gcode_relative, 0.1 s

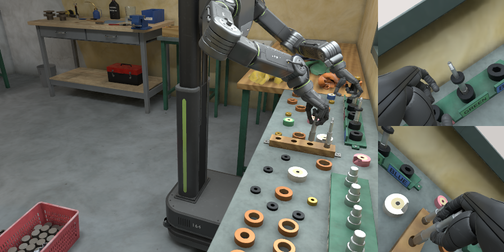R 458 -295 114, 0 0 -100, 100 -1 0, 8, tips 13 30 104, 20 52 105, 4 48 104, -8 33 51, -17 33 46. L 563 -8 115, 0 -23 -97, -100 4 -1, 26, tips 13 -13 90, 14 -66 92, 6 -37 62, -8 -34 55, -18 -33 50. Base. Camera 442 -1351 563, -35 83 -43, 92 39 0

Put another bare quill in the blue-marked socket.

T1 G91 G1 X6.2 Y5.5 Z8.7 A0.0 B0.0 C0.0 S0.0
T2 G91 G1 X-10.6 Y9.3 Z-13.2 A0.1 B0.0 C-0.4 S25.9
